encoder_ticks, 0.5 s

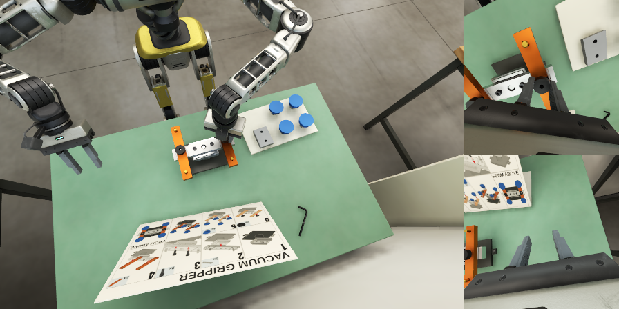R joints 62 72 -56 118 -117 73 42, 491 -318 187, 58 2 -82, 4 -100 0, 43. L joints 87 23 -89 83 -93 89 -152, 491 78 122, 0 0 -100, 54 84 0, 29. Torso joints 416. Base. Camera 758 -6 762, -30 13 -94, 30 95 4
2750,2869,1412,3390,713,2882,2528,43,3036,2308,1036,2998,989,3066,316,29,416,0,0,2048

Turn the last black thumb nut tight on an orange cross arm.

2750,2869,1412,3391,713,2883,2528,43,3036,2311,1035,3002,990,3065,189,44,416,0,0,2048
